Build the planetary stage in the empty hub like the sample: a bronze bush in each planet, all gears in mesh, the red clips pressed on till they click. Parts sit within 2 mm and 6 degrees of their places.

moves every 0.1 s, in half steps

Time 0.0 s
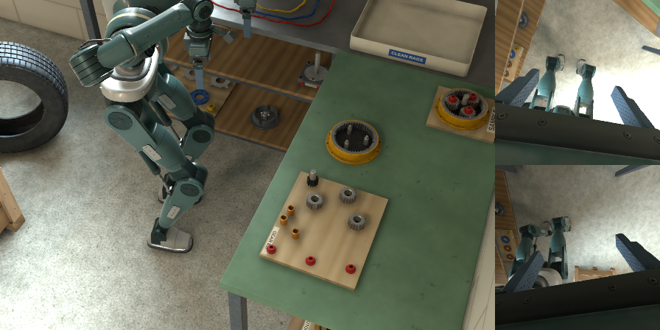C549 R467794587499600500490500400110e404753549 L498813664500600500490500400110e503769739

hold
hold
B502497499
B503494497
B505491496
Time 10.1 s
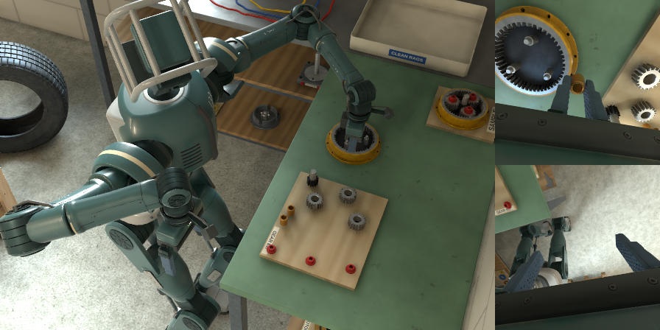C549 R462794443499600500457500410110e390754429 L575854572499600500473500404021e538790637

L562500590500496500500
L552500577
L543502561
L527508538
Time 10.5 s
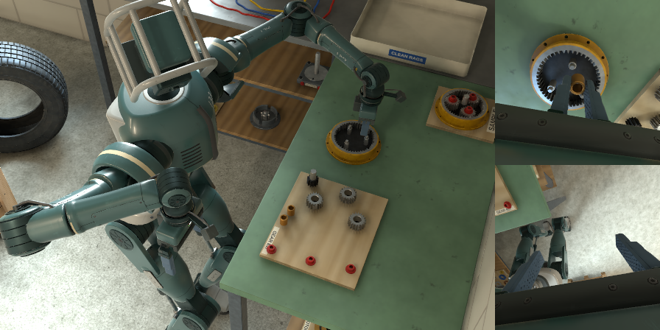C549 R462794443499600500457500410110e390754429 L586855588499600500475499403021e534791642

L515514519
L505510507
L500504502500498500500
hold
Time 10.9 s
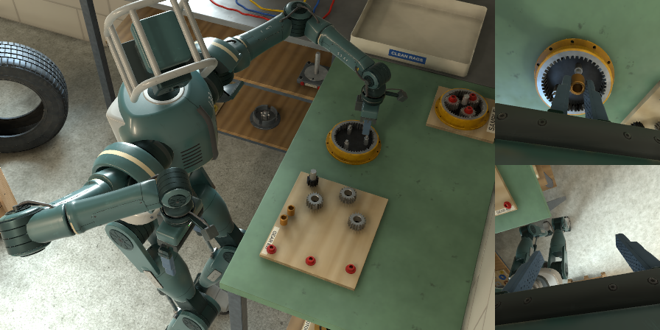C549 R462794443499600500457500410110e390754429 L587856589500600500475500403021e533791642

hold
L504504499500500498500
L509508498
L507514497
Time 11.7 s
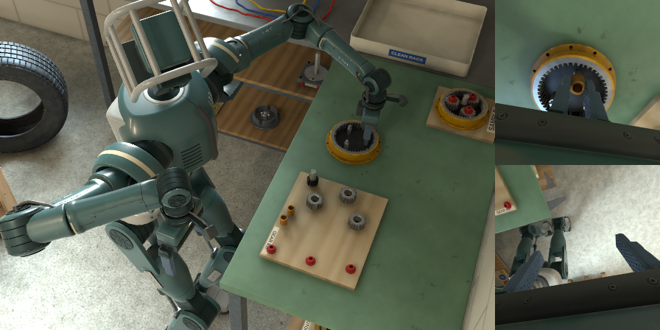C549 R462794443499600500457500410110e390754429 L588862589501600500475500403021e534792641

L500522500e502496498
L500522500e503498496
L500520500
L500520500
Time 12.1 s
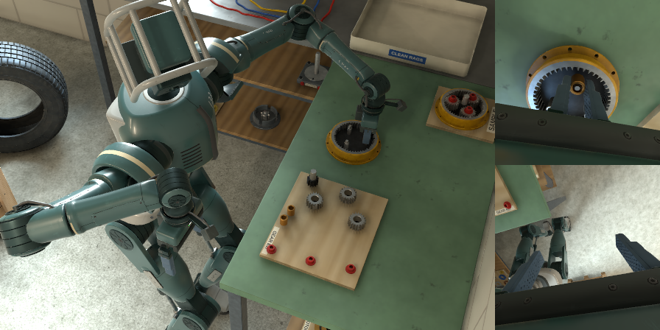C549 R462794443499600500457500410110e390754429 L588866589501600500475500403021e535793640

L500518500
hold
L500504500
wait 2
L500500500500500500510
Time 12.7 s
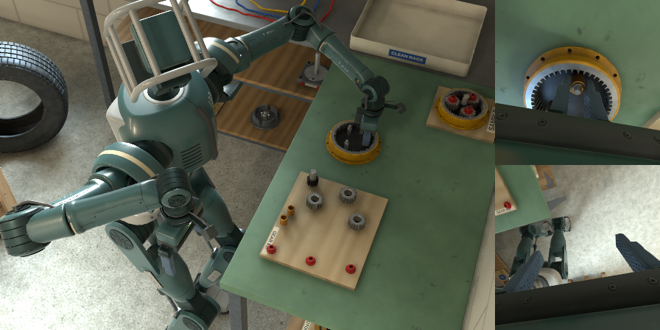C549 R462794443499600500457500410110e390754429 L588868589501600500475500403021e535793640

L500500500500500500507
hold
hold
L500492500
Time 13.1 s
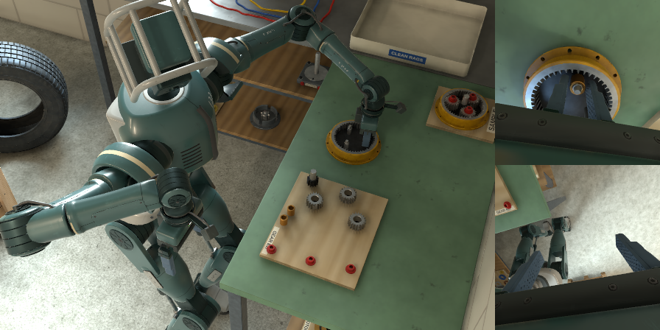C549 R462794443499600500457500410110e390754429 L588868589501600500475500403028e535793640

L500476500
L498456498
L493438493500498500500
L480438478500494500510
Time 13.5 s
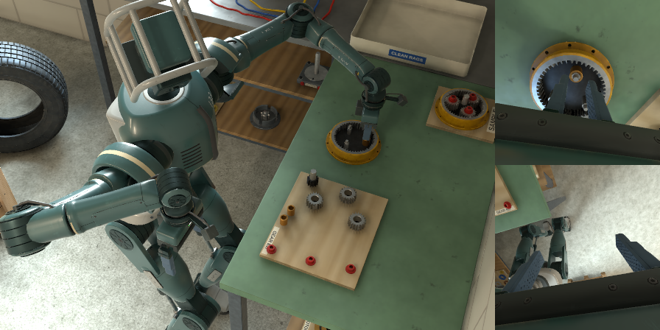C549 R462794443499600500457500410110e390754429 L587858588501600500476500403028e534792641

L459456457500488500500
L443480440500482500500
L429494425502476500500
L422500419502474500500e520494473
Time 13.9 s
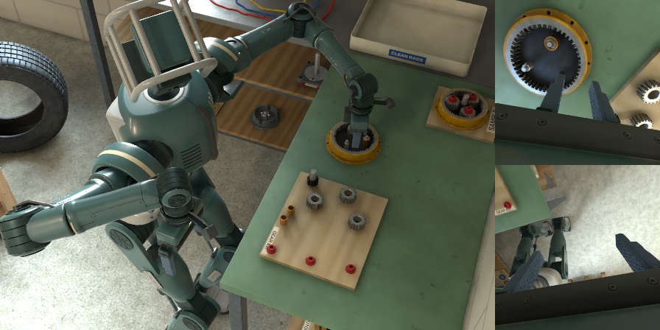C549 R462794443499600500457500410110e390754429 L575854574501600501490501400038e535790640

L419500415500474500500e525492468
L421500415498474500500
L419500415498474502500
L419500415500474502500
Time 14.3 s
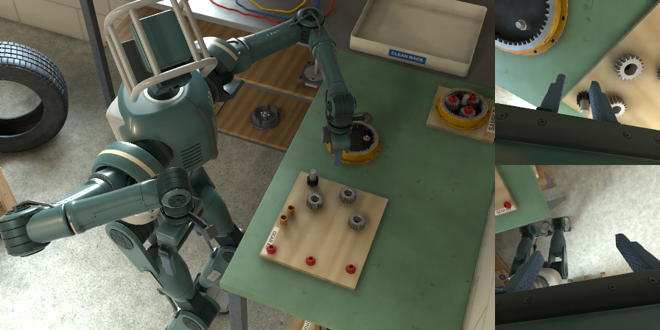C549 R462794443499600500457500410110e390753429 L560854559501600500506500400038e541790632

L419500415500474500500
L421500417500474500500e535496425
L421500417498474500500
L421500415498472500500
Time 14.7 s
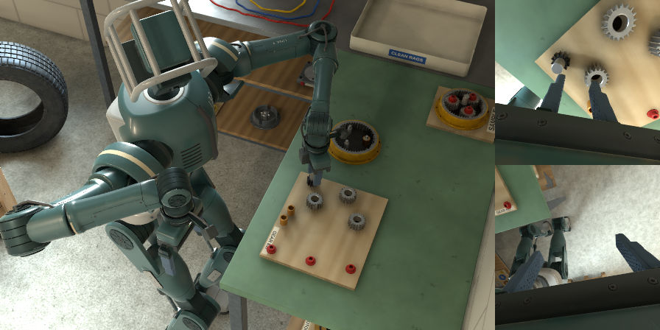C549 R462794443499600500457500410110e390753429 L541854539501600500527500404038e549789616

L421500415500474502500
L429506425500476502500
L445516440500480500500
L463528462498486500500
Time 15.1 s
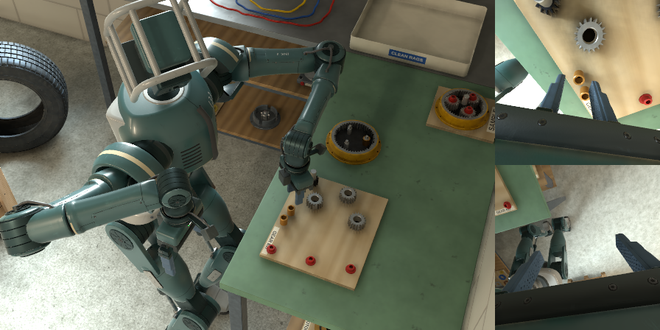C549 R462794443499600500457500410110e390753429 L527856525501600501542500409038e553791596

L482536480
L495530493
L500514500500500500500
L500502500
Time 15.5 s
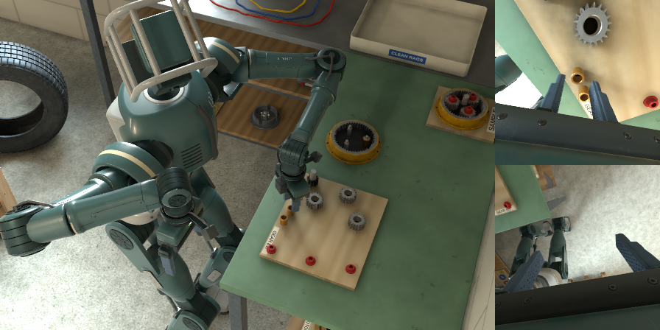C549 R462794443499600500457500410110e390753429 L526861523501600500543500410038e553795593

hold
hold
L502514500e500502500
L502528500e500510500
L500536500e499516496
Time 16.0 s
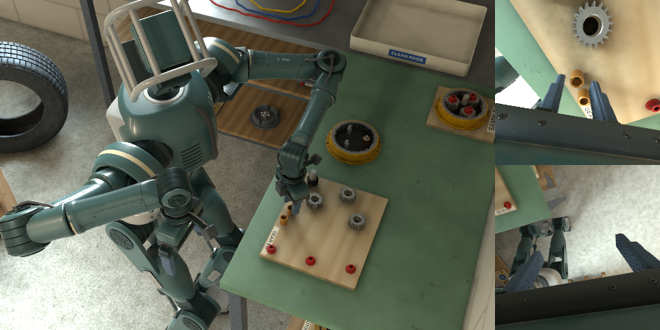C549 R462794443499600500457500410110e390753429 L526865523501600500543500410038e553795593

L498532500e499516496
L500520500e500506500
Le500500500
hold
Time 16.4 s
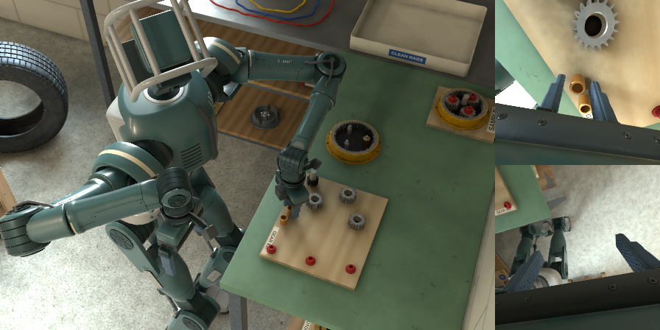C549 R462794443499600500457500410110e390753429 L526868523501600500543500410038e553797592

L500498500500500500472
hold
L500500500
hold
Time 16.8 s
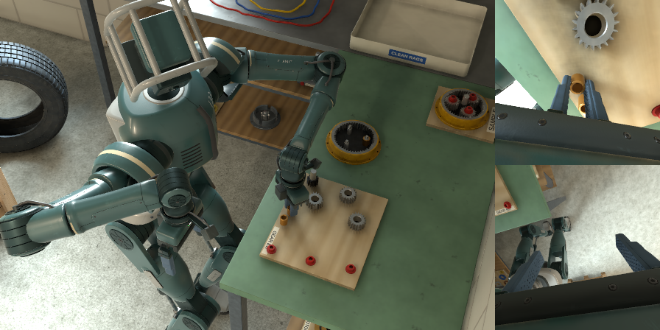C549 R462794443499600500457500410110e390753429 L526868523501600500543500410021e553797592

hold
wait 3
L500486500
L502468500
L506444509500498500500
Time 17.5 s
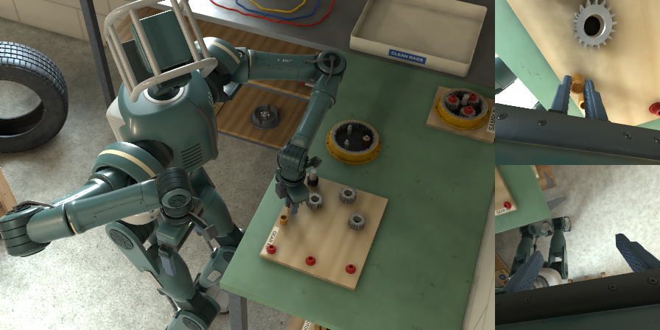C549 R462794443499600500457500410110e390753429 L526865523501600500543500410020e553796592

L514428521498496500500
L531434541500492500500
L547450560500490500500
L558474579500488500500
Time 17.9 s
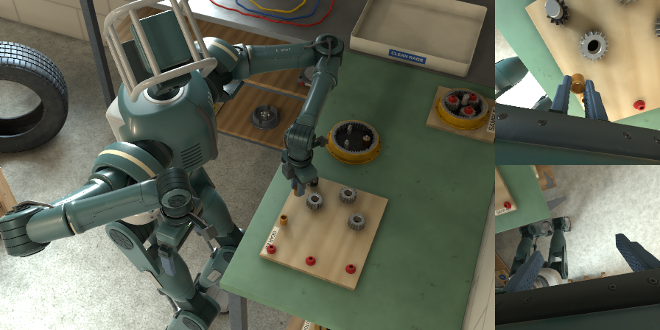C549 R462794443499600500457500410110e390753429 L532852531501600500548499412020e552789604

L565490586500486500500
L568500591502486500500
L568502591502486500500
L566502588500484500500
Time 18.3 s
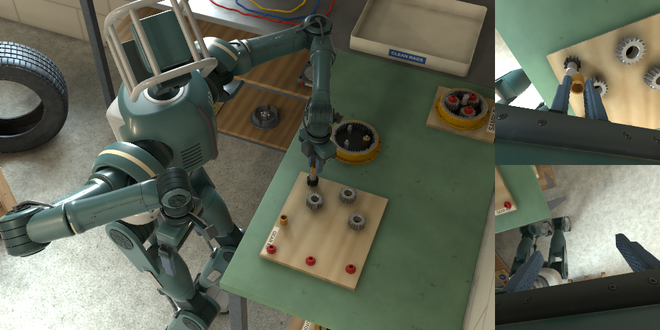C549 R462794443499600500457500410110e390753429 L546851549501600499556499417020e545789626

L568500589500484500500
L568500589500486500500e455498564
L568500589502486500500e455494561
L566500588500486500500
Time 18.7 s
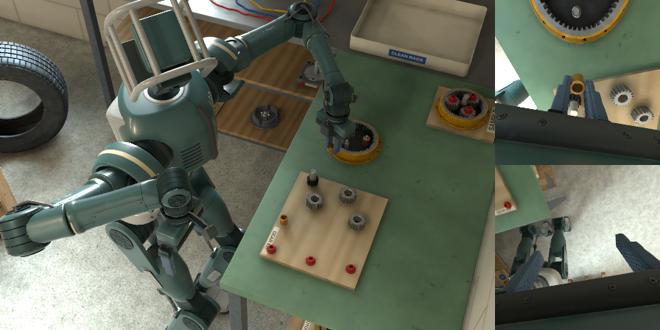C549 R462794443499600500457500410110e390753429 L560851568500600499565499424020e535789640

L563502584500486500500
L552512569500488498500
L539524550502492498500
L523532529
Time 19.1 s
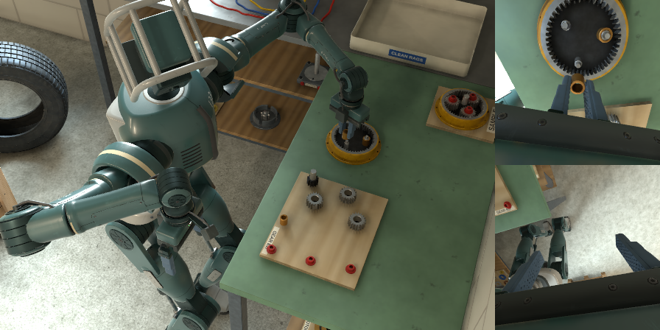C549 R462794443499600500457500410110e390754429 L571854583501600499571499429020e529790647

L510534512500498500500
L502522502
hold
hold
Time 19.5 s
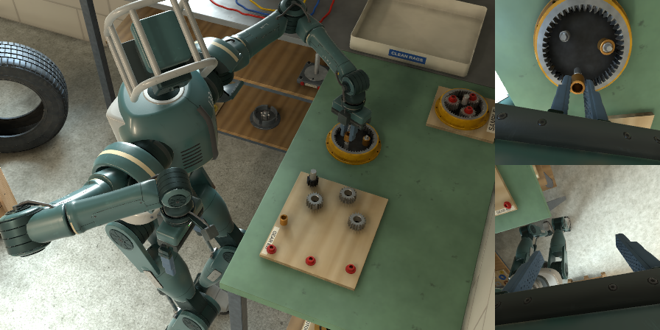C549 R462794443499600500457500410110e390753429 L572858584501600499571499430020e529791647

hold
L500504498
L500510498502500500500
L500518500
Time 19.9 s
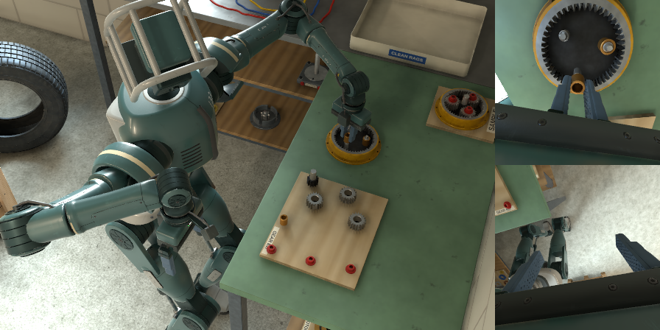C549 R462794443499600500457500410110e390753429 L572860584501600500571500430020e530792646

L500520500
L500520500
L500520500
L500522500
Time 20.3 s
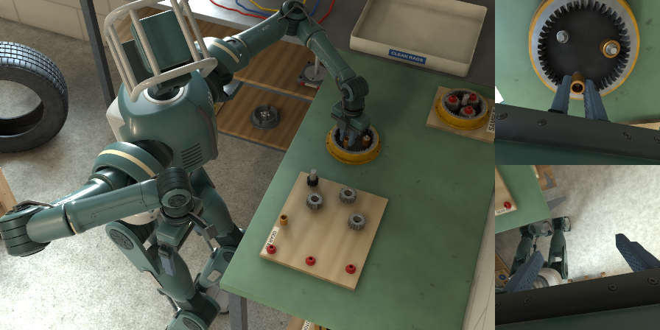C549 R462794443499600500457500410110e390753429 L572864584501600500571500430020e530793646

L500522500
L500520500
L500516500
L502510500
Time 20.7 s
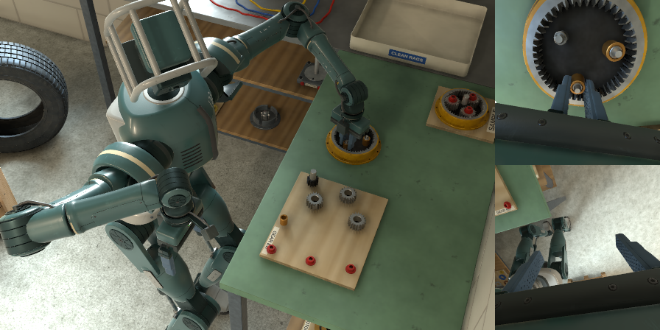C549 R462794443499600500457500410110e390753429 L572868584500600500571500430020e531794645

hold
L500502500
hold
L500502500500500500510
L500502500500500500508
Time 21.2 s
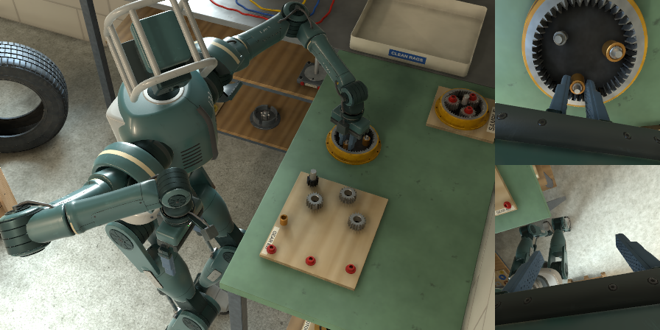C549 R462794443499600500457500410110e390753429 L572868584501600500571500430027e531794645

hold
hold
L500496500
L500484500
L500468498
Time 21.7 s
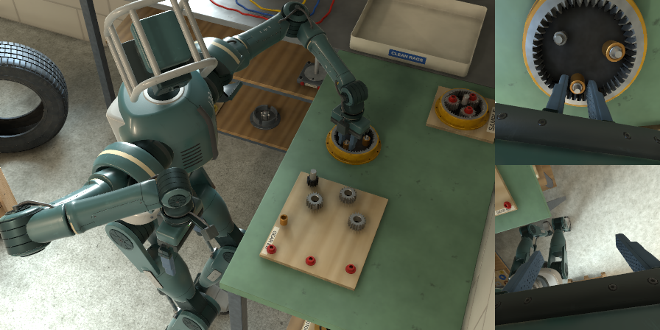C549 R462794443499600500457500410110e390753429 L572867584501600500571500430028e531793645

L497448495500498500500
L490436488500496500510
L476446469500494500500
L461466450500490500500e517488485
